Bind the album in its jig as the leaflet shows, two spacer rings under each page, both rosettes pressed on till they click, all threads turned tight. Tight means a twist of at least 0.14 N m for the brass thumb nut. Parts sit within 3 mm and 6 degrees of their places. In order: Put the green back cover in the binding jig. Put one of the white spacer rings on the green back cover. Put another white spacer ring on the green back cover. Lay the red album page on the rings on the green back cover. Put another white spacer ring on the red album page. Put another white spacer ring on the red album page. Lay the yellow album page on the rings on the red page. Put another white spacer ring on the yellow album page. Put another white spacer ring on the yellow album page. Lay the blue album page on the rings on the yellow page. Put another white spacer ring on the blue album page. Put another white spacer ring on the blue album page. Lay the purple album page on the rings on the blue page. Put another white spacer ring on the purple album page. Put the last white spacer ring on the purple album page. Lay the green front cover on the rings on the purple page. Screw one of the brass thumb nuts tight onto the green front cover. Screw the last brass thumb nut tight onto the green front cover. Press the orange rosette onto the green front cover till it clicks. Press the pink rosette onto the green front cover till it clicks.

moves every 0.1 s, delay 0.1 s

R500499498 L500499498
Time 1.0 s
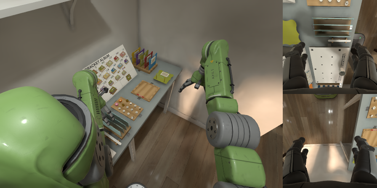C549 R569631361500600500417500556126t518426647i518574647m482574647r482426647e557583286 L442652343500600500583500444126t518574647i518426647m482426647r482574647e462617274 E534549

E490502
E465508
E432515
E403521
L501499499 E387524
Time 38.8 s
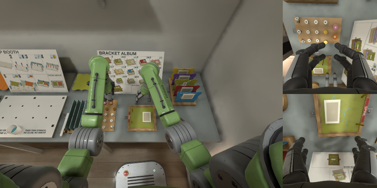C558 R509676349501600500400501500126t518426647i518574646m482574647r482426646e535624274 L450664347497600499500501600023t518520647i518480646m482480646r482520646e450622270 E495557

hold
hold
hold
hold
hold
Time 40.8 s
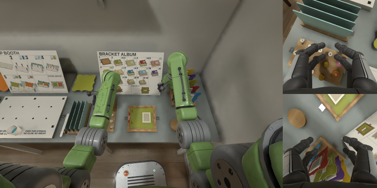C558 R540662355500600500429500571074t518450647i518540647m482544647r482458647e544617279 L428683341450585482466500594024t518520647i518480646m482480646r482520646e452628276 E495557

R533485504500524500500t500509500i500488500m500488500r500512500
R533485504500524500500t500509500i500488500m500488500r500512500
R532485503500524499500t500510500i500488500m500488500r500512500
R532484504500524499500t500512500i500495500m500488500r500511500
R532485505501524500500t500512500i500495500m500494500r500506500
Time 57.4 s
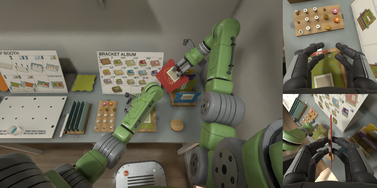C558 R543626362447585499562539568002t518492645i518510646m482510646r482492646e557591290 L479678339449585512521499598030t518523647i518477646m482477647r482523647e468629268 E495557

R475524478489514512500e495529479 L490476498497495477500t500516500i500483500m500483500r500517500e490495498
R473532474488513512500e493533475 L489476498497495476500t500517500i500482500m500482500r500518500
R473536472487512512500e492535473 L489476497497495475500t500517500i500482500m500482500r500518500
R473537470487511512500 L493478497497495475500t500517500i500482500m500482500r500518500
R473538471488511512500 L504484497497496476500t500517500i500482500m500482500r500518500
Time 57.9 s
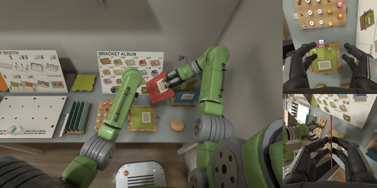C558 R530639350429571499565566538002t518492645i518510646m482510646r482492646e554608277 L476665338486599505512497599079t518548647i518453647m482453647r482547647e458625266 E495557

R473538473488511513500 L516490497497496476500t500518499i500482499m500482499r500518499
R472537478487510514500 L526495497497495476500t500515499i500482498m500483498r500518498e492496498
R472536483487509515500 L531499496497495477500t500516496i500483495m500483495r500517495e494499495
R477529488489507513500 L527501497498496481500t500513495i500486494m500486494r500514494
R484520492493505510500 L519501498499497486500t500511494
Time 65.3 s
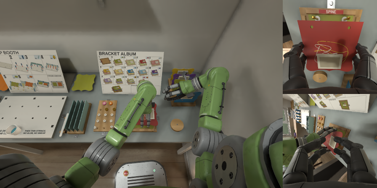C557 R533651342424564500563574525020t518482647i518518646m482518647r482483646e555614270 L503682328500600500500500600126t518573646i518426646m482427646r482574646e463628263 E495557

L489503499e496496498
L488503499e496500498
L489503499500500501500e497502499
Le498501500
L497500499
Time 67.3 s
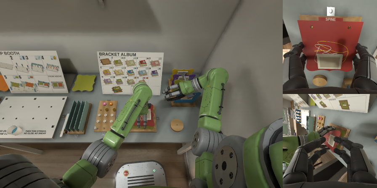C557 R533653342424564500562574525020t518482647i518518646m482518647r482483646e555615270 L498686329500600500500500600126t518573646i518426646m482427646r482574646e461629262 E495557

L499505499
hold
hold
Lt500489503i500511503r500486504
hold
R501498500 L500501499
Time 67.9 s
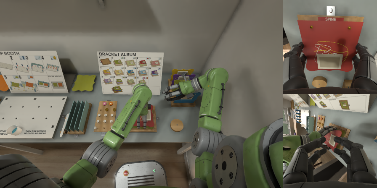C557 R533653342424564500562574525020t518482647i518518646m482518647r482483646e555615270 L498688329500600500500500600126t518573646i518426646m482426646r482573646e461629261 E495557

R508495501503497495500 L500505499
R516493503506493489500 L499510499t500492502i500509503m500511504r500490503
R522490505509490485500 L499513499t500498501i500503501m500504501r500497501
R526489508510488483500 L499512499t500501500i500499500m500499500r500501500
R526490513510485483500 L499506499t500501500i500499500r500501500
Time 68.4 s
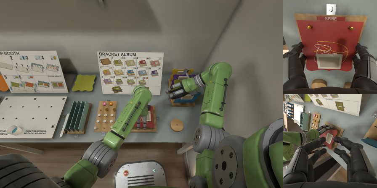C557 R540650344433574499569563536020t518482647i518518646m482518647r482483646e555612272 L498692329500600500500500600126t518573646i518425645m482425646r482574646e461630261 E495557

R522493518509483484500 Lt500501500i500498500m500499500r500502500
R518496526509482486500e504487529 Lt500502500i500498500m500498500r500502500
R515498532508481488500e504484534 Lt500505498i500496498m500495498r500505498
R514499535507479488500e503485536 Lt500508495i500493495m500493495r500508495
R513500536507479488500e502489537 L500498499i500494496r500506496e500501501
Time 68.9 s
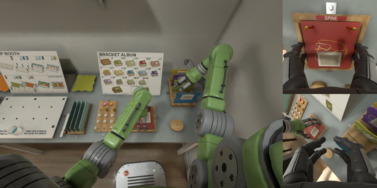C557 R553649356456590495565536567020t518482647i518518646m482518647r482482646e558606286 L498694329500600500500500600126t518577645i518421645m482422645r482578645e461631261 E495557

R512499536508479488500e500491534 L500486499m500497497
R513499535508479488500 L499474499i500499499m500498499
R513499534509479488500 L498467499
R513499535509479489500 L493468499499498502500t500494504i500503502m500500501r500496502
R513500535508479489500 L477478500498494506500t500489506i500509505m500507504r500491505
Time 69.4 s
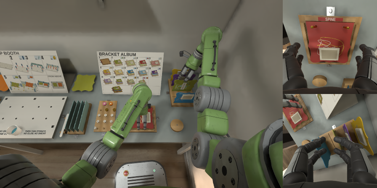C558 R561648376478597493538515591020t518482647i518518646m482518647r482482646e559600305 L498684328500600500500500600126t518584641i518416641m482416640r482584641e461628261 E495557

R513501535508480488500 L460491500497491510500t500488505i500511506m500512506r500488505
R511504535508481489500 L452497501496489513500t500491503i500511504m500513505r500489504
R510507533508483491500 L448498501496488514500t500495501i500510502m500510503r500491502
R506512527506490494500 L448497501497488514500i500511501m500510501r500489501
R502516519503496497500 L448498500497488514500t500498500i500512500m500512500r500488500
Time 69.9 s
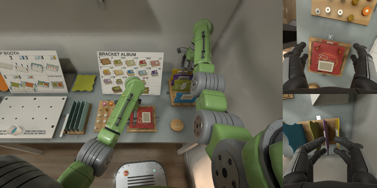C558 R569650395497600501503499600020t518482647i518518646m482518647r482482646e558597319 L478678329483598494483503598123t518569647i518430647m482429646r482570647e458624262 E495557

R499512510 L447498500497488515500t500495500i500511500m500511500r500489500
L447499501497488515500t500491500i500511500m500511500r500490500
L448502501497488513500t500490500i500511500m500511500r500489500
L449506501497489512500t500491500i500511500m500511500r500489500
L451512501497492510500t500492500i500511500m500511500r500489500
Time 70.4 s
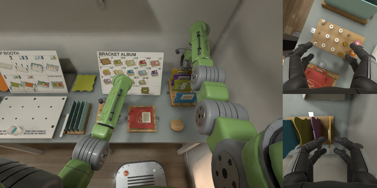C558 R569655401500600503500497600020t518482647i518518646m482518647r482482646e558593322 L449677330462591482460501592095t518559647i518448647m482447647r482552647e454622265 E495557

L454518502497494508500t500492500i500511500m500512500r500489500
R500499498 L463517501498496506500t500491500i500512500m500512500r500489500
L473512500499497504500t500491500i500512500m500512500r500488500
L485506499t500490500i500512500m500512500r500488500
L495502499t500491500i500513500m500512500r500487500
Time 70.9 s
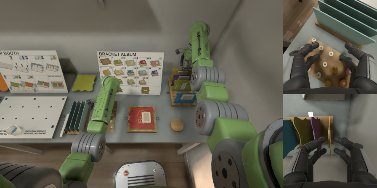C558 R570655401500600503500497600020t518482647i518518646m482518647r482482646e558594322 L428685330453584472450501587064t518545647i518466647m482465647r482535647e451626270 E495557

Lt500489500i500511500m500512500r500489500
Lt500488500i500506500m500506500r500494500
R499499498 Lt500487500i500503500m500504500r500496500
Lt500496499i500503499m500503499r500497499
Lt500496498i500508497m500509497r500492497
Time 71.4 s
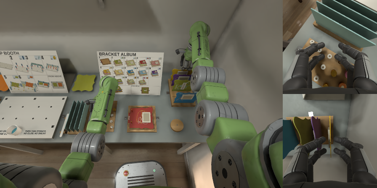C558 R570655401500600503500497600020t518482647i518518646m482518647r482482646e558594322 L427685330453584473450500587032t518527647i518479647m482478647r482521647e450626270 E495557

R499498497 Lt500496500i500501500m500501500r500500499
Lt500497500i500502500m500501500r500498500
Lt500494498i500506498m500506498r500493498
Lt500498500i500497501m500498501r500502501
R499499498 Lt500499501
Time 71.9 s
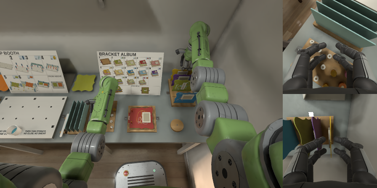C558 R570655401500600503500497600020t518482647i518518646m482518647r482482646e558594322 L427685330453584473450500587021t518521646i518484645m482484645r482516645e450626270 E495557

R499503498 L500501499
R499510498 L500505499i500498500
R500515498 L499508499
R499517498 L499509499
R499516498t500505500i500496500m500495500r500504500 L500509499t500494500i500505500m500506500r500495500
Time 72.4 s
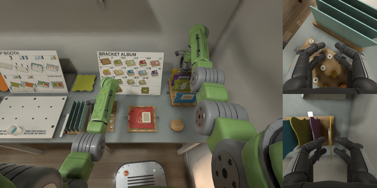C558 R570659401500600503500497600020t518482647i518518646m482518647r482482646e558595322 L427688330453584473450500587024t518520647i518480647m482481647r482519647e450627271 E495557

R499515499 L500508499
R500511499t500505500m500495500r500504500 L499506499t500494500i500505500m500506500r500495500
Rt500505500i500496500m500495500r500504500 Lt500498500i500502500m500501500r500498500
Rt500505500m500495500r500504500 Lt500496498i500505498m500506497r500495498
Rt500505500i500496500m500495500r500504500 Lt500493497i500510496m500512495r500489496
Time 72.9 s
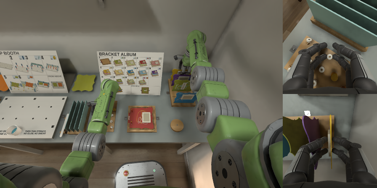C558 R570667401500600503500497600009t518489647i518514646m482512647r482487646e558594323 L427691330453584473450500587012t518514647i518485647m482486647r482515647e450628271 E495557

Rt500500499i500496500m500500499r500504500 Lt500490495i500515493m500517492r500484493
R499499497i500501500m500500499r500504500 Li500511495m500516493
Rt500505498i500497499m500493498r500503499 L500496499t500496498
Rt500510497i500490496m500487496r500509496 L500490499t500503502i500497502m500506498r500494498
Rt500513495i500484493m500481492r500515492 L506483497500502500500t500504502i500494503m500504499r500497499
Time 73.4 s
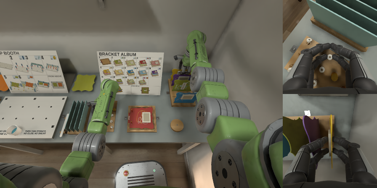C558 R570666401500600503500497600005t518491646i518512647m482511647r482491647e558595323 L427690330453584473450500587000t518507644i518494643m482488646r482513646e450628270 E495557

Rt500513494i500484492m500481491r500516492 L517477494500504500500i500495502m500504499
Ri500484493r500515493 L531478491500510500500t500498499i500502499m500510496r500491496
L543484489500517500500t500493496i500510495m500516493r500484493
L551490487500522500500t500493497i500510495
L554495486499525500500i500507497
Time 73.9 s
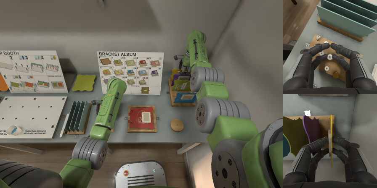C558 R570667401500600503500497600003t518492646i518511646m482510647r482492646e558595323 L439681328449584481464499593000t518507644i518494643m482488646r482514646e454626264 E495557

L555498485499526500500t500503501i500497501m500506498r500494498
L555498485499526500500t500504502i500495502m500503499r500497499
L549498487499523499500i500495502
L538499490499518499500t500498499i500502499m500510496r500491496
L524500493500512499500t500493497i500510496m500516493r500484494
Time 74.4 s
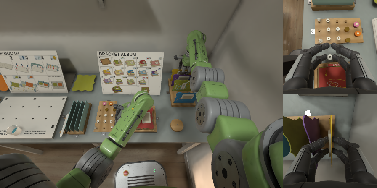C558 R569667401500600503500497600003t518492646i518511646m482510647r482492646e558595323 L468679321445584506510500599003t518510645i518490644m482487646r482514646e459627254 E495557

L510500497
Lr500485494
L499500499t500502501i500497501m500506498r500494498
Lt500504502i500494502m500504499r500497499
Li500495502m500504499
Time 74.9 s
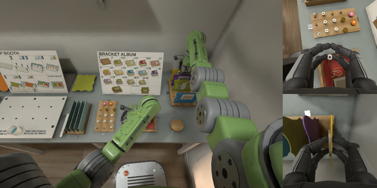C558 R569667401500600503500497600003t518492646i518511646m482510647r482492646e558595323 L474679320447584512520499598000t518507644i518494643m482487646r482514646e459628252 E495557

Lt500499499i500502499m500510496r500491496
Lt500493497i500510496m500516493r500484494
Lt500493497r500484494
hold
Ri500485493m500481491r500514494 Lt500502501i500497501m500506498r500494498
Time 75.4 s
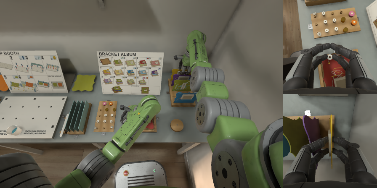C558 R569667401500600503500497600003t518492646i518511646m482510647r482492646e558595323 L474679320447584511520499598000t518507644i518494643m482488646r482513646e459628252 E495557

Lt500504501i500495502m500504499r500497499
L500499499t500504501i500495502
L505501497t500499499i500502499m500509496r500491496
L510502496t500494497i500509496m500515493r500485494
L512502495t500493497i500510496m500516493r500484494
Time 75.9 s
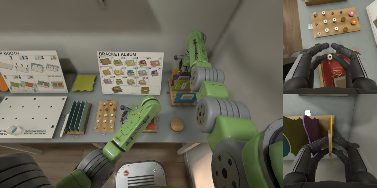C558 R569667401500600503500497600003t518492646i518511646m482510647r482491646e558595323 L475679320447584511520499598003t518510645i518491644m482487646r482514646e460628252 E495557

L510501496
L505501497t500502501i500497501m500506498r500494498
R499498497 Lt500504502i500494502m500503499r500497499
L500502499
R499498498 L499504499t500498499i500502499m500510496r500490496
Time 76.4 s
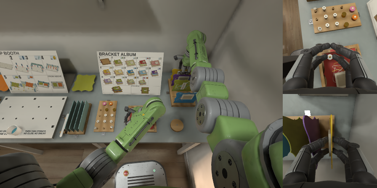C558 R569666401500600503500497600003t518492646i518511646m482510647r482491646e558595323 L479680319447584511520499598001t518509644i518492644m482487646r482514646e462627253 E495557

L499505499t500493497i500510496m500516493r500484493
L499504499t500493497
hold
Lt500502501i500497501m500506498r500494498
Lt500504502i500494502m500503499r500497499
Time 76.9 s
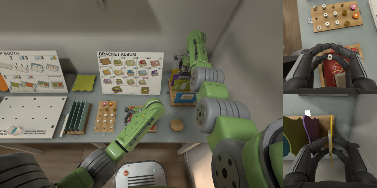C558 R569666401500600503500497600003t518492646i518511646m482510647r482491646e558595323 L479682319447584511520500598000t518507644i518495643m482488646r482514646e462628253 E495557

Li500495502
R499496498t500516492i500482491m500477488r500516492 L500501499t500498499i500503499m500510496r500490496
R499488498t500522488i500473485m500468481r500526486 L500507499t500492496i500511495m500517493r500483493
R499478498t500523487i500471484m500466479r500527484 L499513499t500491495i500514493m500520491r500480491
R499470497i500471483r500527484 L498515499t500498498i500505497m500513494r500487494
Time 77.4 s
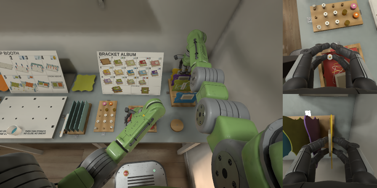C558 R569665401500600503500497600002t518492646i518511646m482510647r482492646e558595322 L480684319447584511520500598000t518507644i518494643m482488646r482514646e462628253 E495557

R499463498 L499513499t500508502i500492502m500500499r500499499
R499455498 L500507499t500514503i500484504m500491501r500508501
R499449497 L499502498500501500500t500513503i500484504m500490501r500509501
R499445497 L499500498m500491501r500508501
R499445497e501473505 Lr500504500e500499501
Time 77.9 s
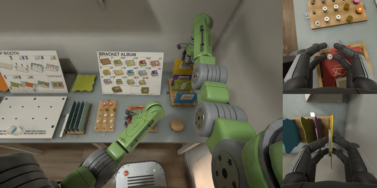C558 R570644401500600504500496600002t519493646i518510646m482510647r482492646e558589322 L480689319447584511521500598020t518519646i518482646m482482646r482519646e462630253 E495557

R497450492500502501500 Lm500496500r500502500
R495458485500504503500 L499498499
R490476470499508506500 L499488499
R486490456499512509500 L499477499m500500501e500496501
R484498448499514511500e499514458 L496473499500499500500m500501500r500499500e499497500
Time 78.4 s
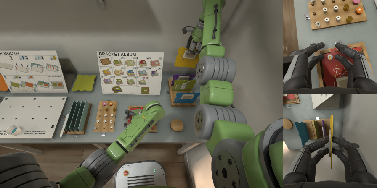C558 R568621395496600505506495600002t519493646i518510646m482510647r482492646e558581318 L480687318447584512521500598027t518522647i518478646m482476646r482523646e462629253 E495557

R484498448499514511500 L490474499t500498500i500502500m500502500
R486499457498512509500 L473484500500496500500m500503499r500498500
R489499468497509507500 L456494502500494500500t500492498i500511497m500511497r500490497
R493500482498505505500 L446500504500493500500t500499500i500501500m500502500r500499500
R496501494 L444501504500493501500t500502501i500498501r500501501
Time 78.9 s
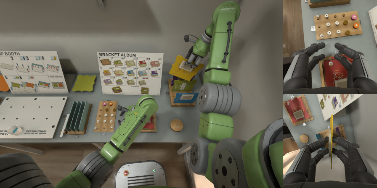C557 R560621372482598508529497596002t519493646i518510646m482509647r482492646e556588297 L469678320447584509516500599020t518518646i518482646m482481646r482519646e457629252 E495557

Rt500523486 L445501503500493501500
L446502503500494501500
R500499498499500500500 L448508502501495501500
L451515501501495501500
L460517501
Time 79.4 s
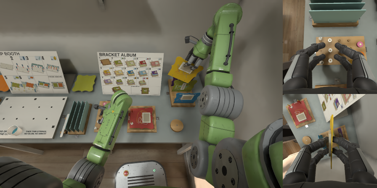C558 R560621370479598507531499595002t519493646i518511646m482509647r482492646e557587295 L440680321446584502504500600024t518520647i518480647m482480646r482520647e450633246 E495557

L471514501500498501500
L484508501
L495503500
hold
hold
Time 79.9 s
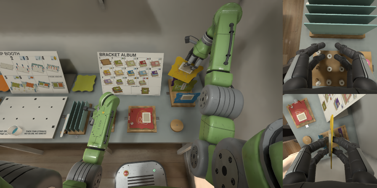C558 R560621370480598507531500595002t519493646i518511646m482509647r482492646e557587295 L427687322446584499500501600024t518520647i518480647m482480646r482520647e449635246 E495557

hold
hold
R499500499
R500501500
hold
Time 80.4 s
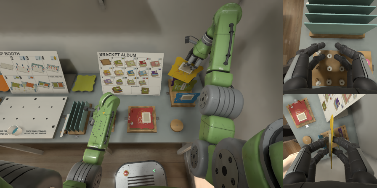C557 R560622371480598507531500595002t519493646i518511646m482509647r482492646e557587296 L427687322446584500500500600024t518520647i518480647m482480646r482520647e449635246 E495557

hold
hold
L499503499
L499507499
L499509499
R499499499 L500509499t500496499i500503500m500502500r500497500
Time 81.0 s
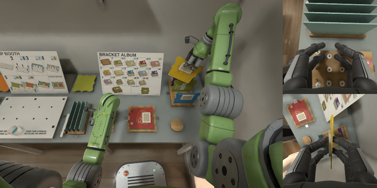C557 R560622371480598507531500595002t519493646i518511646m482509647r482492646e557587296 L426688322445584500500500600024t518520647i518480647m482480646r482520647e449636246 E495557

L500509499t500494499i500505500m500505500r500495500
L499508499t500494500i500505500r500495500
L499505499t500496500i500505500m500505500r500495500
Lt500499500i500501500m500501500r500499500
Lt500497499i500506498m500506498r500494498
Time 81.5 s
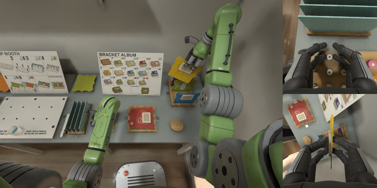C558 R560622371480598507531500595002t519493646i518511646m482509647r482492646e557587296 L426693322445584499500500600012t518514647i518485647m482484647r482515647e449636246 E495557

Lt500493497i500511495m500511495r500488495
Lt500490495i500515493m500516493r500483493
L500498499i500511495
L500493499t500496498
L502488499t500502501i500498501m500506498r500494498
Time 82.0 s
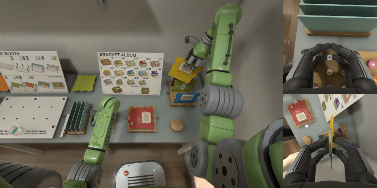C558 R560622371480598507531500595002t519493646i518511646m482509647r482492646e557587296 L426693322445584500500500600000t518507643i518495643m482486646r482513646e449636246 E495557

L508483501501501500500t500503502i500496502m500501500r500499500
L515481505t500502501i500497502m500498502
L526481510500502500500t500503502i500495503m500496503r500505503
Ri500471484m500466478r500526485 L536484514499504500500t500499500i500500501m500500501r500499500
L542489516499505500500t500502501i500497501m500498501r500503501
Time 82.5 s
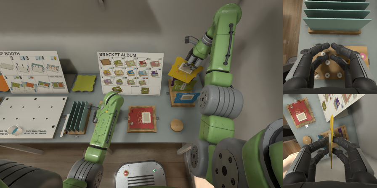C557 R560622371480598507531500595002t519493646i518511646m482509647r482492646e557587296 L433684325445584502502499600003t518510645i518491645m482490645r482509645e450634248 E495557

L545495516500506500500i500498501
L546498517500506499500r500503501
L546498517500506499500
L545497516500506499500
L543497515500506499500
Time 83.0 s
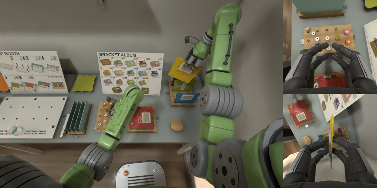C558 R560622371480598507531500595002t519493646i518511646m482509646r482491646e557587295 L458681334445583507513500599007t518512646i518489647m482489646r482512646e458630260 E495557

L535498512501505499500
L525498509501504499500
L512499504
hold
hold
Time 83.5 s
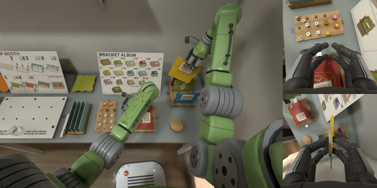C558 R560622370479598507531500595002t519493646i518511646m482509646r482491646e557587295 L474680340446584511521500598007t518512646i518489647m482488646r482512646e466627267 E495557

hold
L499494499
L500489499
L500492499
L499497499
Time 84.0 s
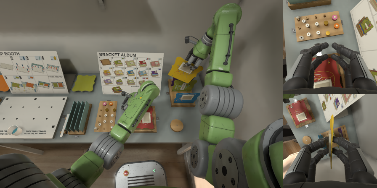C558 R560622371479598507531500595002t519493646i518511646m482509646r482491646e557587295 L474678340447584512521500598007t518512646i518489647m482488646r482512646e466626267 E495557

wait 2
Li500499500
Lt500509503i500491503m500491503r500509503
Lt500529506i500472505m500471506r500529506
Lt500545504i500459504m500454504r500546504
Lt500545498i500455499m500457499r500543499
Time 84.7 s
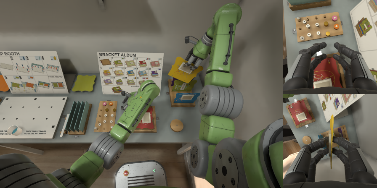C558 R560622371479598507531500595002t519493646i518511646m482509646r482491646e557587295 L474677340447584511521500598030t518524650i518478650m482478650r482523650e466626267 E495557

Lt500531495i500463495m500466495r500535494
Lt500517496m500479495
Lt500508497
Lt500504498i500496498m500496498
L497500498t500497499i500501499m500502499r500499499
